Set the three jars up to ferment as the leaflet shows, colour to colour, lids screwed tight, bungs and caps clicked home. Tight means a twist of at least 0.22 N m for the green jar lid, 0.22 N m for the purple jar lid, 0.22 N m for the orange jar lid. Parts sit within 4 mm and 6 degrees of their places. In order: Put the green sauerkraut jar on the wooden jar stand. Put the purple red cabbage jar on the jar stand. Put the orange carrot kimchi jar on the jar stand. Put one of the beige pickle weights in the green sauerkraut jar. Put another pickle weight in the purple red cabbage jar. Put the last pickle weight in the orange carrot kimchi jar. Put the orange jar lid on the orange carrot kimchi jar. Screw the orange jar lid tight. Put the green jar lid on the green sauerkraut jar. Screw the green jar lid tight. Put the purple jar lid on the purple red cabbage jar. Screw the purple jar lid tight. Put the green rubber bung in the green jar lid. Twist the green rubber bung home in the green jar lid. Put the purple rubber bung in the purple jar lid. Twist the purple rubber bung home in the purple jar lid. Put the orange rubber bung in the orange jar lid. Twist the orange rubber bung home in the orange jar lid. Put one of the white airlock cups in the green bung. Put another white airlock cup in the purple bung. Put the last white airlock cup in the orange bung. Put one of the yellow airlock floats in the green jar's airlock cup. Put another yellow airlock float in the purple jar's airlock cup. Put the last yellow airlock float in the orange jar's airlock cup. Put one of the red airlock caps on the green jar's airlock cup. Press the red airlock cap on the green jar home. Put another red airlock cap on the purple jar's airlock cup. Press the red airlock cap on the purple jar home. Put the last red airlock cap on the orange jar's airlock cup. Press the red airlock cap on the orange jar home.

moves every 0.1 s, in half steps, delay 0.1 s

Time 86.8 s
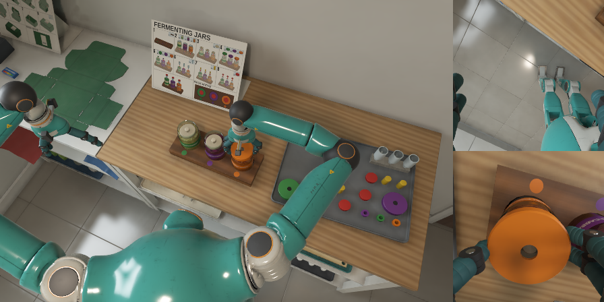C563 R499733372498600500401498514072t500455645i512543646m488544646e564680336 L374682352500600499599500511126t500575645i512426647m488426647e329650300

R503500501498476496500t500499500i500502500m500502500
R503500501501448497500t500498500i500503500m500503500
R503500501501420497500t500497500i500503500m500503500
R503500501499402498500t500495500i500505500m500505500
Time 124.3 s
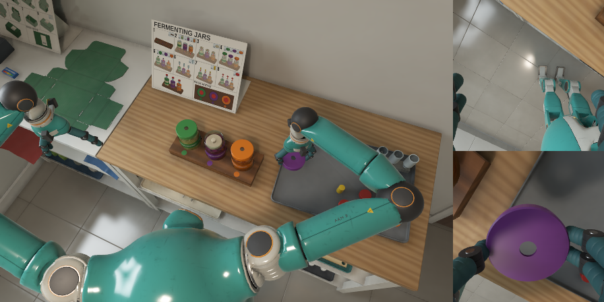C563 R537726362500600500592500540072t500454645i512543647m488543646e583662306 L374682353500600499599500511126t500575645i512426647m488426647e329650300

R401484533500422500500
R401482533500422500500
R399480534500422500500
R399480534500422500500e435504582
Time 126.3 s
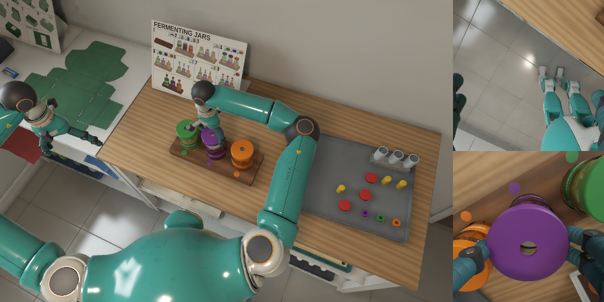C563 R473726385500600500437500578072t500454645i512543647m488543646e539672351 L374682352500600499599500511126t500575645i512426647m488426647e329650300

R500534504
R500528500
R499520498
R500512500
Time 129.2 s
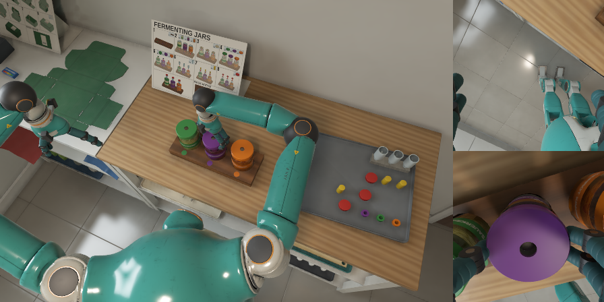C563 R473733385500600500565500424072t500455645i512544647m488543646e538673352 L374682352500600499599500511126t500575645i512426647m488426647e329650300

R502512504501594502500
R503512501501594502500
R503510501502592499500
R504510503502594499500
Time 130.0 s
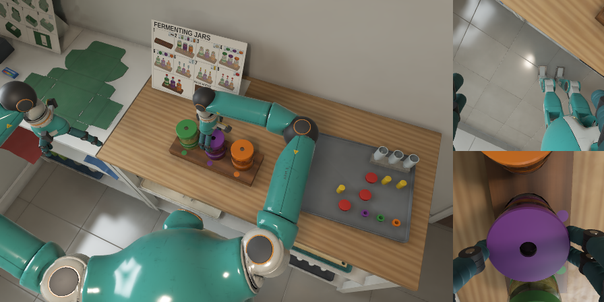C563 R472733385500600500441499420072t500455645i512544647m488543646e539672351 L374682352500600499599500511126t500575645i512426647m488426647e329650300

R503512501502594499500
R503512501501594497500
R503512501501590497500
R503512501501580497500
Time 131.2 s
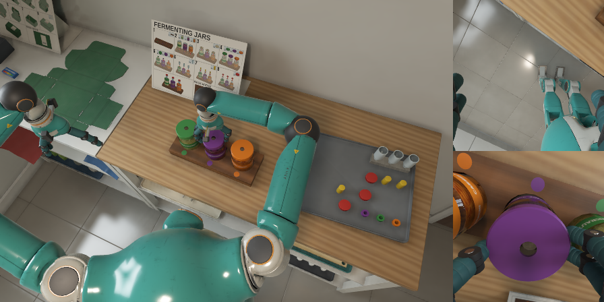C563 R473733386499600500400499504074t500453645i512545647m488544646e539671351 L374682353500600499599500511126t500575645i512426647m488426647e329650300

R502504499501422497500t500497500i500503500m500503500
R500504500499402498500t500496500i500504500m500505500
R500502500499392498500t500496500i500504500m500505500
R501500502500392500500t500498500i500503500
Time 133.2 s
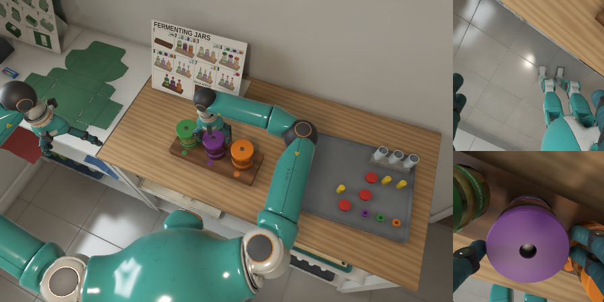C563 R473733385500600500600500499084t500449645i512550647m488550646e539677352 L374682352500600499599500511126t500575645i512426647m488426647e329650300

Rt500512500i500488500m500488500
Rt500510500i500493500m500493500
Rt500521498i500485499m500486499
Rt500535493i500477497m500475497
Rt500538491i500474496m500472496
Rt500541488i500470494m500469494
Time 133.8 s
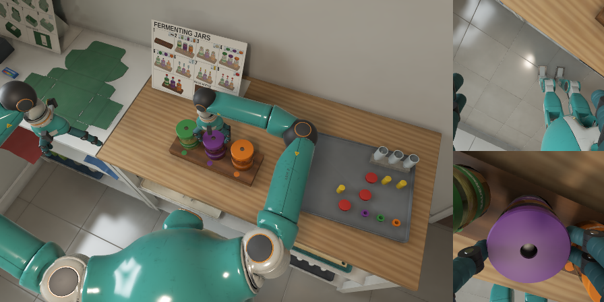C563 R473733386500600500600500499072t500455645i512544647m488544646e539677352 L374682353500600499599500511126t500575645i512426647m488426647e329650300

Rm500468494
Rt500540489
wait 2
R502504499500512500500
R502508499500538500500
R502514499499564498500
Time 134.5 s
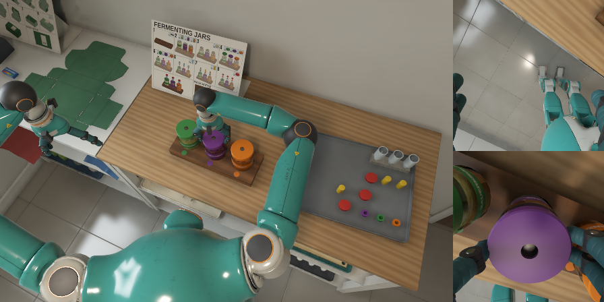C563 R473733386500600500600500492072t500456645i512544647m488544646e539677352 L374682352500600499599500511126t500575645i512426647m488426647e329650300

R502516499499580498500
R502516499500588500500
R502514499500592500500
R502514499500594500500
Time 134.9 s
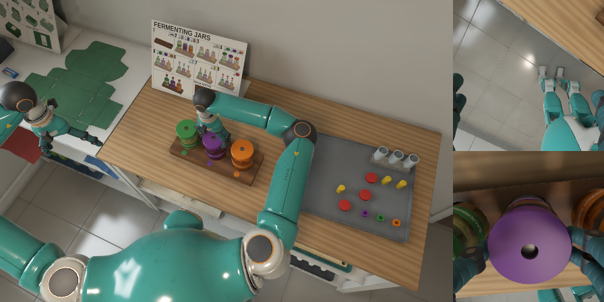C563 R473734386500600501579501438072t500456645i512544646m488545646e539677352 L374682352500600499599500511126t500575645i512426647m488426647e329650300

R500512500500592500500
R500512500500592500500
R499512498500592500500
R499510498500594500500
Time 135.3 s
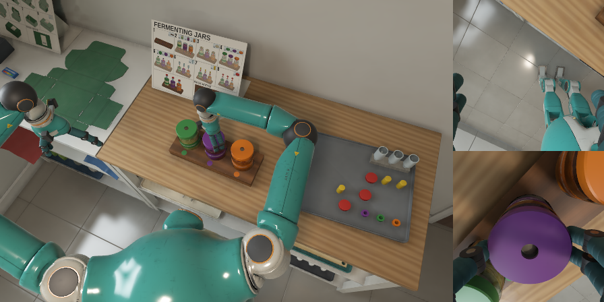C563 R473734386500600500523500403072t500456645i512544646m488545646e539676352 L374682352500600499599500511126t500575645i512426647m488426647e329650300

R500510500500590500500
R500510500500578500500
R499512498500564500500
R498512501500552500500
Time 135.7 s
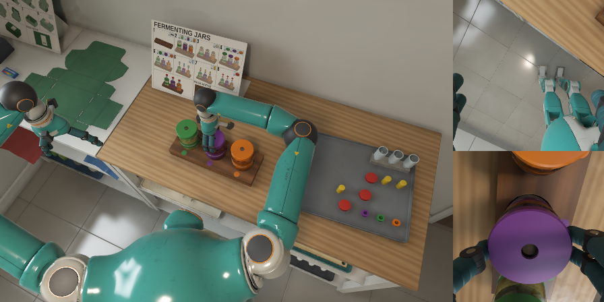C563 R473734386500600500463500407072t500456645i512544646m488545646e539676351 L374682352500600499599500511126t500575645i512426647m488426647e329650300

R498512501500540500500
R497512499502532499500
R498512501502526499500
R498512501500524500500
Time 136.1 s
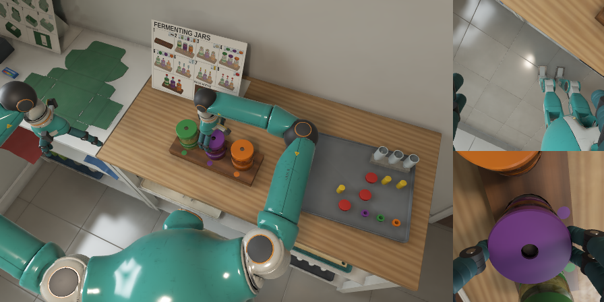C563 R473734385500600501439500421072t500456645i512544646m488545646e539676351 L374682352500600499599500511126t500575645i512426647m488426647e329650300

R498512501499524498500
R498514501499524498500
R498514501500522500500
R498512501500518500500
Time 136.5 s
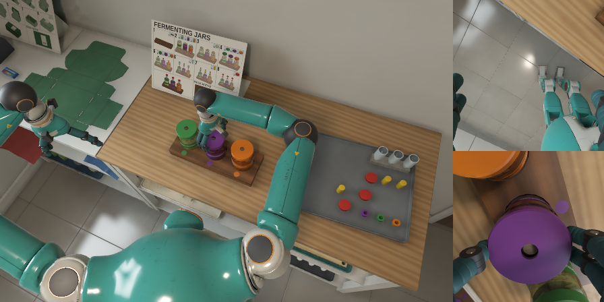C563 R473734385500600500427500432072t500456645i512544646m488545646e539676351 L374682352500600499599500511126t500575645i512426647m488426647e329650300

R498512501499512498500
R499502503500500500500
hold
hold
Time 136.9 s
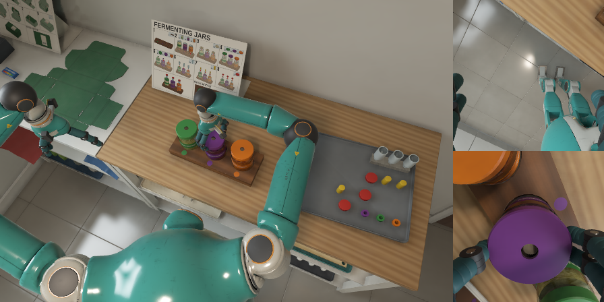C563 R473734386499600500424499435072t500456645i512544646m488545646e539676351 L374682352500600499599500511126t500575645i512426647m488426647e329650300

R498502501500500500500
hold
hold
R500506500500508500500
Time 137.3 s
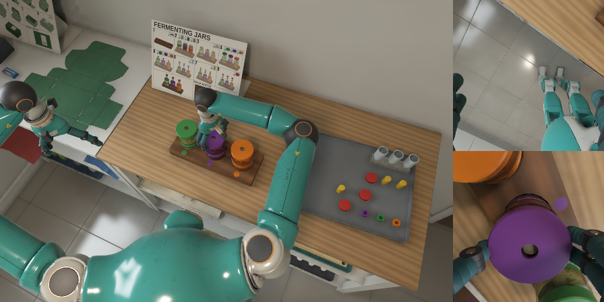C563 R473734386499600500424499435072t500456645i512544646m488545646e539676351 L374681352500600500599500511126t500575645i512426647m488426647e329650300

R500510500500520500500
R501512502500526500500
R503514501499526498500
R503514501499520498500
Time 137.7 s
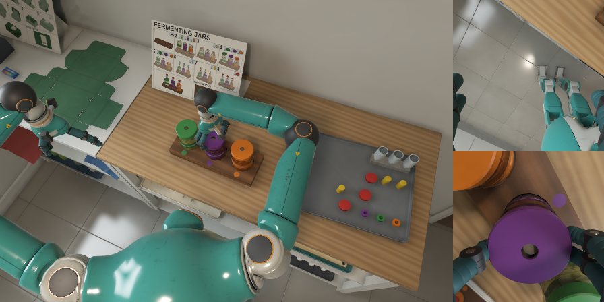C563 R473734385499600500416499446072t500456645i512544646m488545646e540676351 L374681352500600500599500511126t500575645i512426647m488426647e329649300

hold
hold
R501508502499512498500
R501502502498520496500
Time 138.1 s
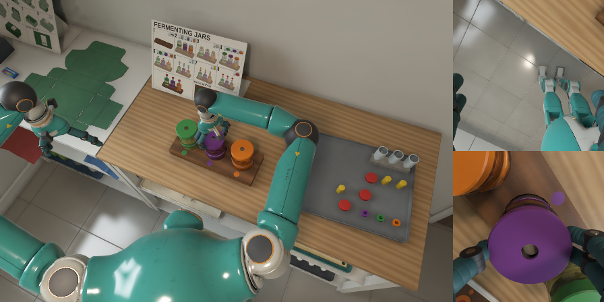C563 R473734385499600500413499451072t500456645i512544646m488545646e539676351 L374682352500600499599500511126t500575645i512426647m488426647e329650300

R501502502499524498500
R501502502499524498500t500530494i500476497m500475497
Rt500510499i500492500m500491500
R502502504502508499500t500499500i500501500m500501500
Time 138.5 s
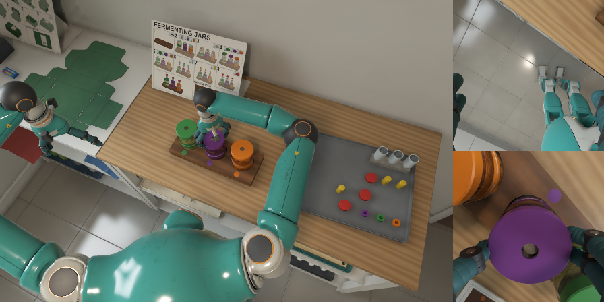C563 R473734385500600499407500463072t500456645i512545647m488545646e539676352 L374681352500600500599500511126t500575645i512426647m488426647e329650300

Rt500498500i500502500m500502500
Rt500497500i500503500m500503500
Rt500496500i500503500m500503500
Rt500492500i500506500m500506500
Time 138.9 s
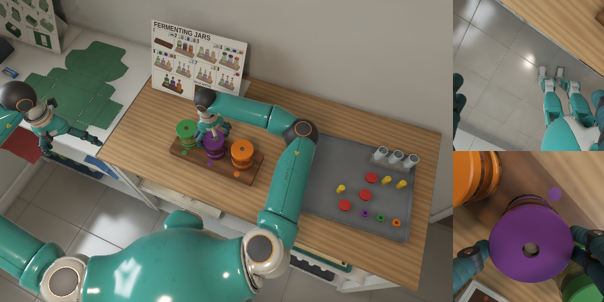C563 R473734386500600500407500464080t500452645i512549647m488549646e539676351 L374681352500600499599500511126t500575645i512426647m488426647e329650300

Rt500494500i500506500
Ri500504500m500502500
Ri500501500
R500498500i500499500
R500482500
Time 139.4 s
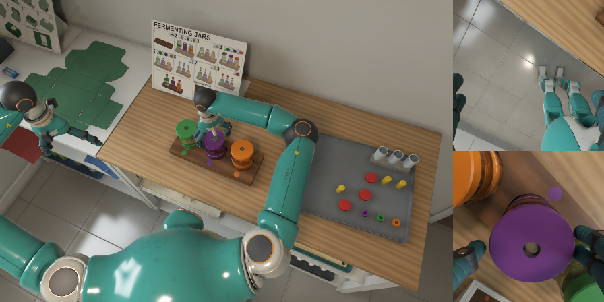C563 R473734386500600500406500465090t500447645i512554647m488553646e539675351 L374682352500600499599500511126t500575645i512426647m488426647e329650300

R504462498t500505500i500496500m500495500
R516438492500498500500t500512500i500488500m500487500
R534428484499496498500i500488500
R562450471500496500500i500488500m500488500
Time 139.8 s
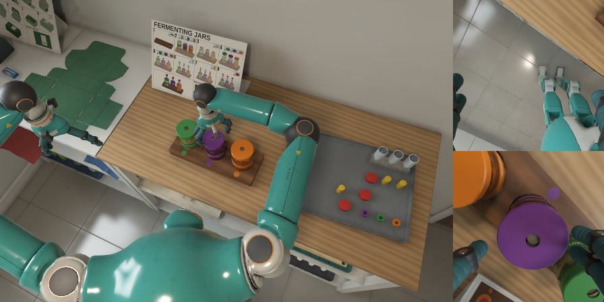C563 R475724385500600500407500464076t500454645i512547647m488546646e542670349 L374682353500600499599500511126t500575645i512426647m488426647e329650300

R584484458498496501500t500504500i500488500m500488500
R597508452498496501500t500503500i500488500m500488500
R595514453t500506500i500488500m500488500
R595518453499496498500t500512500i500495500m500495500
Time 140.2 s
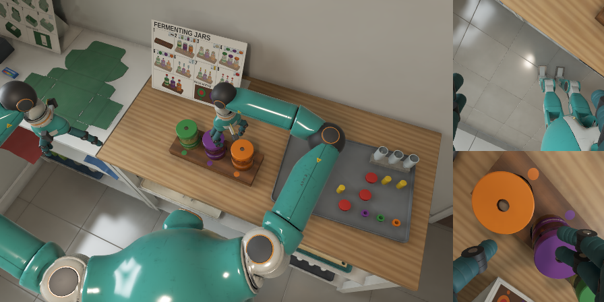C563 R493721376500600500408500461056t500460645i512533647m488532646e561668338 L374682353500600499599500511126t500575645i512426647m488426647e329650300

R595518453497496499500t500512500i500495500m500495500
R595518453498496501500t500502500
R595518453498496501500t500512497i500486497m500487497
R595518453499496498500t500503500i500498500m500498500
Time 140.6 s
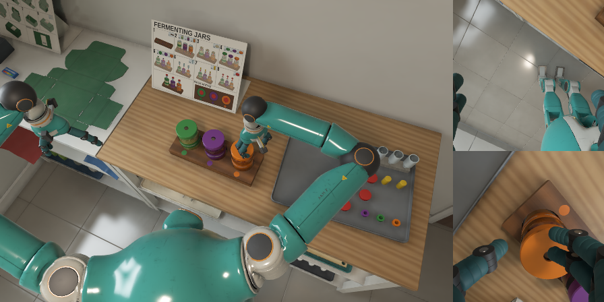C563 R514724365500600500409500458041t500469645i512527647m488526646e576667320 L374682353500600499599500511126t500575645i512426647m488426647e329650300

R595518453499496498500t500516496i500490497m500490497
R595516453498496501500t500499501i500504501m500505501
R595516453498496501500
R593518454500496500500
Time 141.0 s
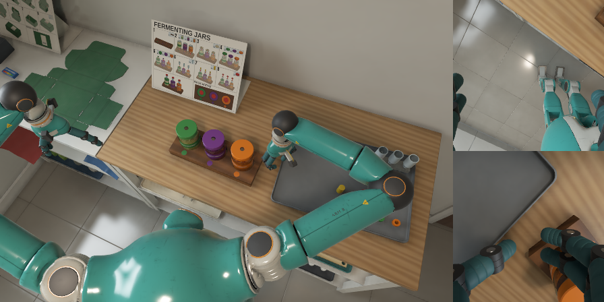C563 R534728355500600500410500456025t500479644i512521645m488521645e585662298 L374682353500600499599500511126t500575645i512426647m488426647e329650300

R593518454500496500500i500503501m500503501
R593516454500496500500
R595516453500496500500e498474415
R593518454500496500500
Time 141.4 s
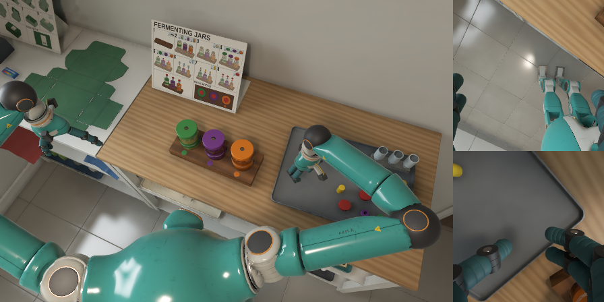C563 R555732345500600500412500453034t500474645i512525647m488525646e586655278 L374682352500600499599500511126t500575645i512426647m488426647e329649300

R594518456500496500500
R595520453
R594516456500496500500
R596516455
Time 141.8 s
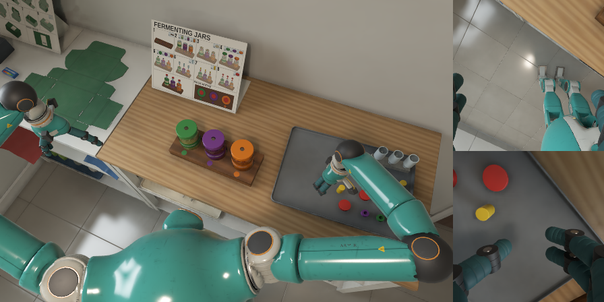C563 R575736335500600500413500450034t500474645i512525647m488525646e584650264 L374682353500600499599500511126t500575645i512426647m488426647e329649300

R593516454500496500500e489496463
R595518453500496500500e492500468
R595518453500494500500e496502478
R595516453e499502483
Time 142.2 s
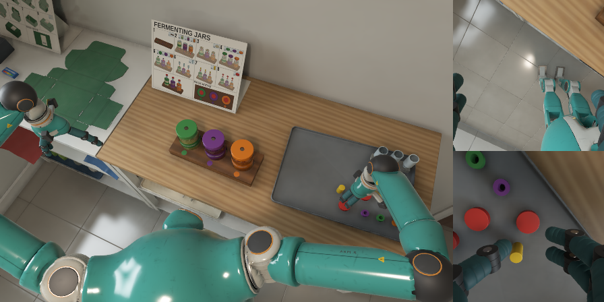C563 R595739325499600500415499448034t500474645i512525647m488525646e582650258 L374682353500600499599500511126t500575645i512426647m488426647e329650300

R592518457501496497500e500506491
R581528462499496498500e504510503
R563534470
R538534482500498500500
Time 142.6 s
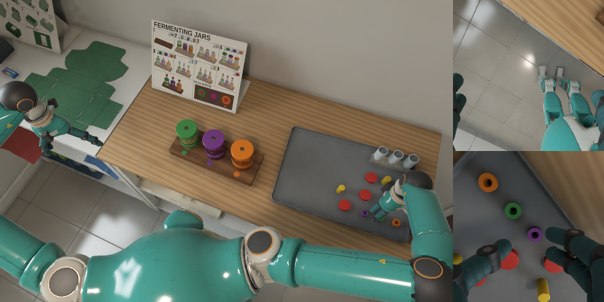C563 R614744315500600499416499445034t500474645i512525647m488525646e583652258 L374682352500600499599500511126t500575645i512426647m488426647e329650300

R514530493
R504518498
R500506500
hold
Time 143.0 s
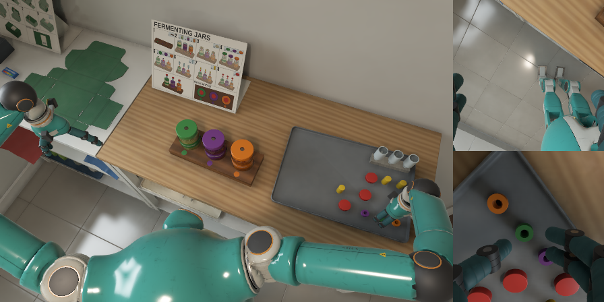C563 R617749314500600500417500445034t500474645i512525647m488525646e584653260 L374682352500600499599500511126t500575645i512426647m488426647e329650300

hold
R503512505
R505526511t500505499i500495499m500496499
R505538511t500501501i500498500m500498500
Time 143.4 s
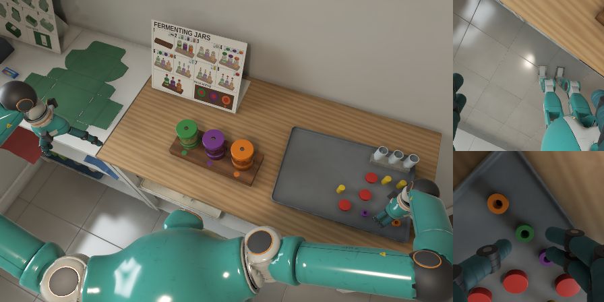C563 R618751314500600500417500445034t500474645i512525647m488525646e584654262 L374682352500600499599500511126t500575645i512426647m488426647e329650300

R504542505t500508498i500493498m500494498
R503534501t500499500i500500501m500501500
R500524500t500499501i500501501m500501501
R500512500i500503501
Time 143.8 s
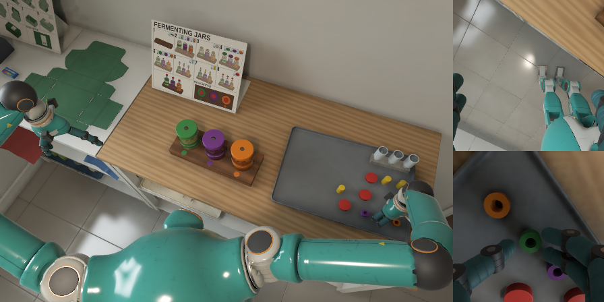C563 R618759315500600499417499445026t500478644i512521646m488522645e586655266 L374682353500600499599500511126t500575645i512426647m488426647e329650300

Rt500498501
hold
Rt500501500i500499500m500499500
Rt500506499i500495499m500495499
Rt500502500i500498500m500497500
Rt500508497i500494498m500493498
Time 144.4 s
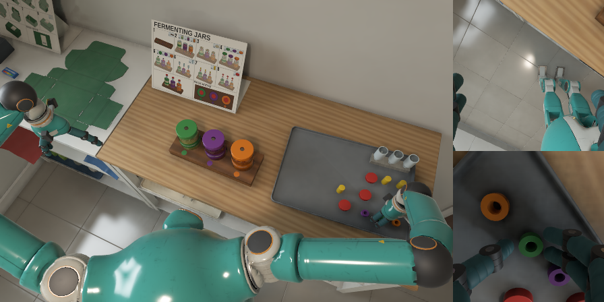C563 R618760315500600500417500445026t500478645i512521646m488522647e586656267 L374682352500600499599500511126t500575645i512426647m488426647e329650300

Rt500502500i500498500m500497500
Rt500505499i500496499m500496499
Rt500512496i500491497m500491497
Rt500520491i500484494m500485494
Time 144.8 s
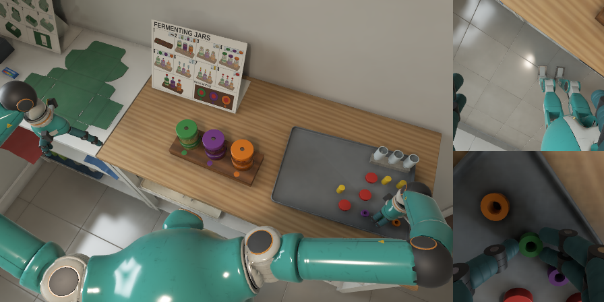C563 R618760315500600500417500445019t500482645i512518646m488518646e586656267 L374682353500600499599500511126t500575645i512426647m488426647e329650300

Rt500521490i500484494m500484494
Rt500524487i500481492m500479491
Rt500522488
Rt500521489i500482493m500478491
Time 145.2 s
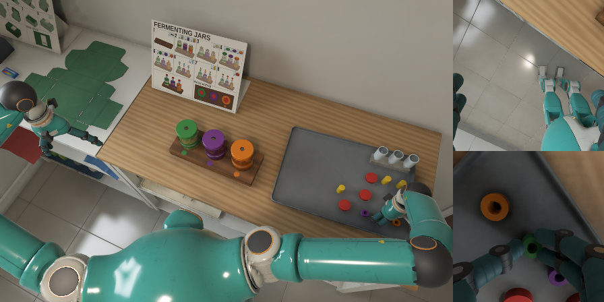C563 R618760315500600500417500445008t500489642i512513644m488515645e586656267 L374682353500600499599500511126t500575645i512426647m488426647e329650300

Rt500518491i500484494m500481492
Rt500516492i500487495m500483493
Rt500514494i500489496m500485494
R500496500500498500500t500510496i500492497m500490496
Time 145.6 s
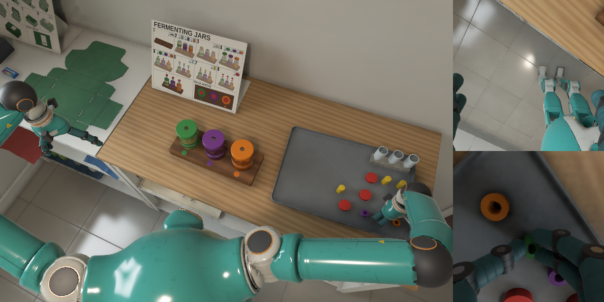C563 R618760315500600500417500445006t500489642i512511645m488513645e586656267 L374682353500600499599500511126t500575645i512426647m488426647e329650300

R498480501502496499500t500509497i500494498m500491497
R493460503502492499500t500507497i500495498m500493497
R465448514500482500500t500506498i500497499m500494498e491490467
R436446528500470500500t500505498i500498499m500495498
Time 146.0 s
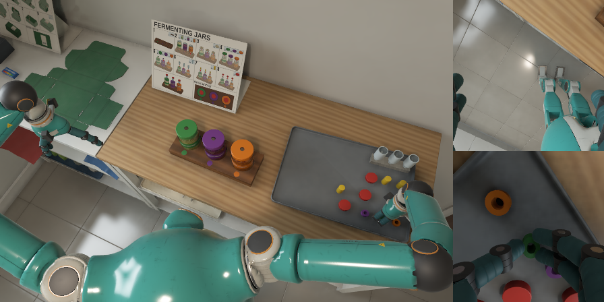C563 R617754316500600500419500441009t500487644i512512645m488514645e584654262 L374682353500600499599500511126t500575645i512426647m488426647e329650300

R415456540500464500500t500504498i500499499
R406468544500464500500t500503499m500495499
R402474546500464500500m500496499
R400476547498462501500t500505498i500497499m500494498
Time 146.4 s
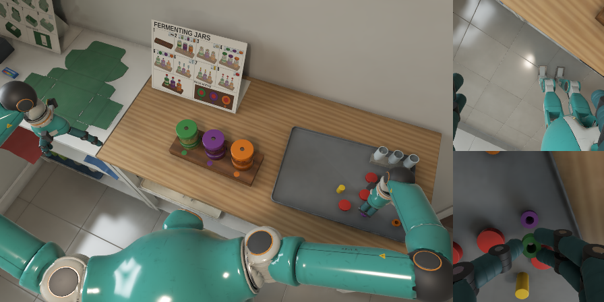C563 R598745325501600500437501422011t500486644i512514645m488515646e583652261 L374682353500600499599500511126t500575645i512426647m488426647e329650300

R400476547499462503500t500506497e509512524
R402474546501464502500e512516530
R400474547500464500500t500506498
R402474546500464500500t500507498i500495499m500492497
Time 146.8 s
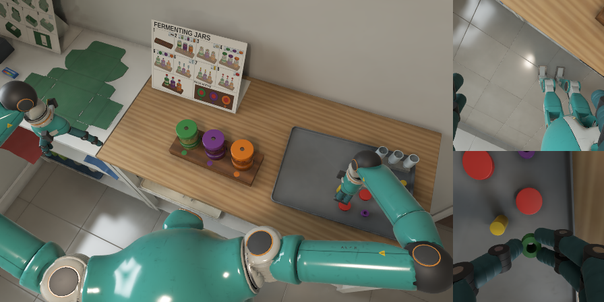C563 R577740335501600500461501408012t500486644i512514645m488515646e586654268 L374681352500600499599500511126t500575645i512426647m488426647e329649300

R400476547501462502500t500509497i500494498m500491497
R400474547501462502500
R402474546500462500500t500507497i500496498m500493497
R400474547500464500500t500505498i500497499m500495498
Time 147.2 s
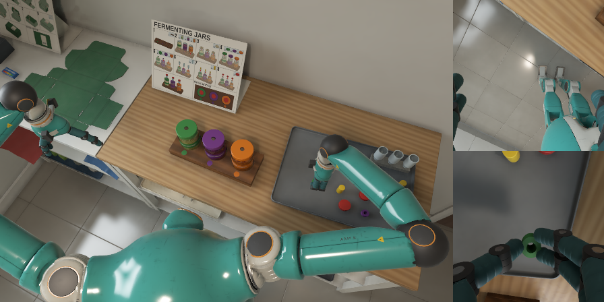C563 R556734345501600500488501401011t500487644i512513645m488515646e587657282 L374682353500600499599500511126t500575645i512426647m488426647e329649300

R403476548498464501500t500504498i500498499m500496498
R402476546498462501500t500503499i500499500
R400474547500462500500
R400474547501464502500t500505498i500497499m500494498e462512602
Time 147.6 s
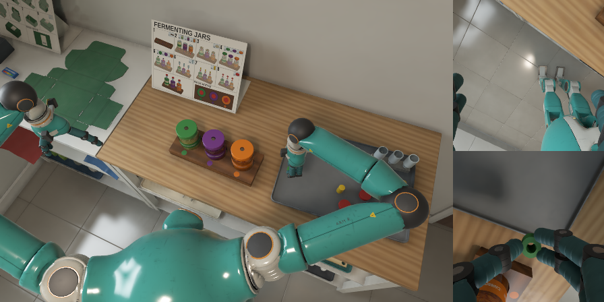C563 R535729355501600500516500401012t500486644i512514645m488515645e584663304 L374682353500600499599500511126t500575645i512426647m488426647e329649300

R400474547501464502500t500507497i500496498m500493497
R400474547500464500500m500493498
R402474546500464500500i500496499
R400476547500462500500t500508497i500495499m500492498
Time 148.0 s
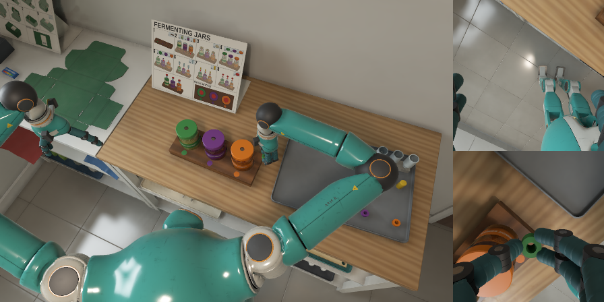C563 R513723366501600500542500409011t500486644i512514645m488515645e572664325 L374682352500600499599500511126t500575645i512426647m488426647e329650300

R402476546500462500500m500492497
R400474547501464502500i500495498
R400474547501464502500t500506497i500496498m500493497e411494564
R402476546502464499500t500505498i500497499m500494498e407490557
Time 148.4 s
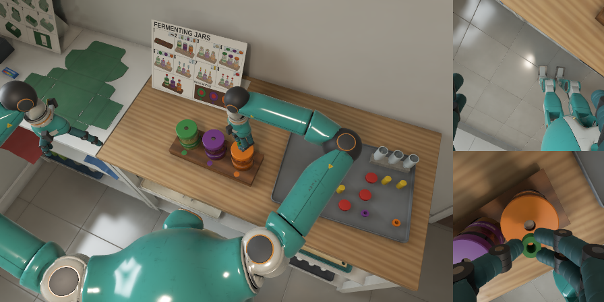C563 R492718376500600499565499424011t500486644i512513645m488515645e554665342 L374682353500600499599500511126t500575645i512426647m488426647e329650300

R400476547502464499500i500498499
R400478547500464500500i500497499
R400472547501462502500t500506498
R400474547503462501500
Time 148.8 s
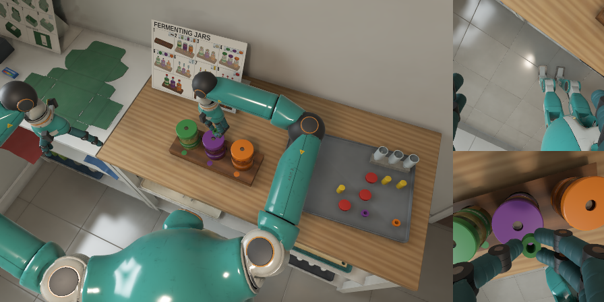C563 R470713386501600499583499444011t500486644i512514645m488515646e532664352 L374682353500600499599500511126t500575645i512426647m488426647e329650300

R400484545503464501500
R405500543500464500500
R429532533500466500500
R459560521503472501500
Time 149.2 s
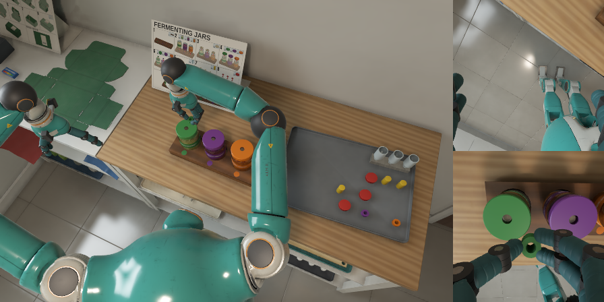C563 R450711395501600499595499469011t500486644i512514645m488515646e509665355 L374682352500600499599500511126t500575645i512426647m488426647e329650300

R485560511503482501500
R497542504
R500520500t500505498i500498499m500495498
hold
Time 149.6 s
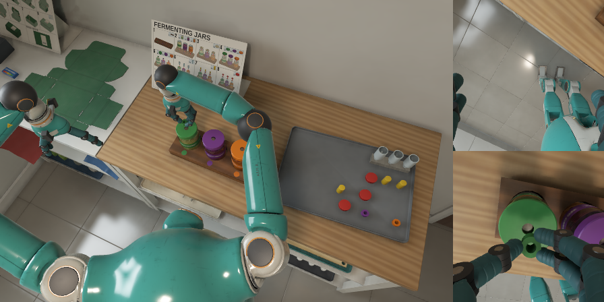C563 R447722397501600500598499480011t500486644i512514645m488515646e508670356 L374682353500600499599500511126t500575645i512426647m488426647e329650300

hold
Ri500497499m500494498
R500502500t500507498i500496499m500493498
R499510503t500507497m500493497
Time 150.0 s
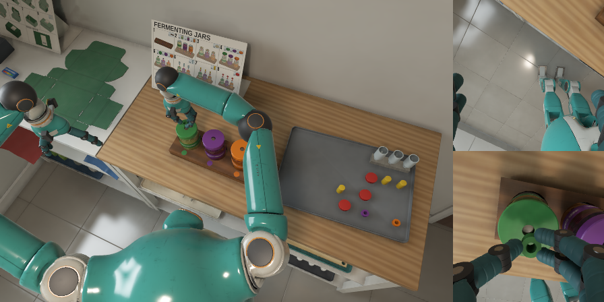C563 R447722397501600500598499479012t500486644i512514645m488515646e508670356 L374682353500600499599500511126t500575645i512426647m488426647e329650300

R497518504
R497524504t500506498
R499524503t500505498m500494498
R500522500
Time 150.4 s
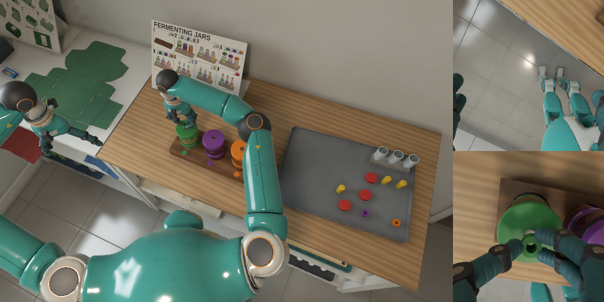C563 R446727398501600500598499479012t500486644i512514646m488515645e507672356 L374682353500600499599500511126t500575645i512426647m488426647e329650300

R500516500
R500508500
Rt500508497m500492498
Rm500492497
